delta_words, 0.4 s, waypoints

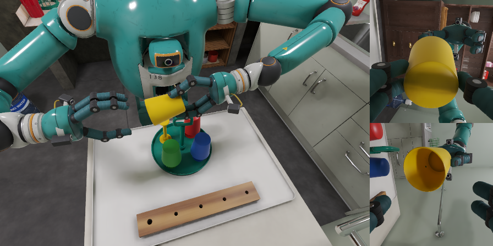R -126 327 253, 95 13 28, 13 -99 3, 89, tips 0 -54 146, 12 52 147, -12 52 147. L -3 330 310, -93 23 -28, -22 -97 -6, 49, tips 0 34 145, 12 -31 147, -12 -32 147. Base. Camera 628, 3 80 60, 100 -4 0

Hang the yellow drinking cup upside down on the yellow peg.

R left 25 down 31 near 14 tipnear 7 tipleft 24 open 1t500500500i500500500m500500500 L left 16 down 20 away 27 tipaway 7 tipright 23 close 15t500491498i500507499m500508499 B500500500
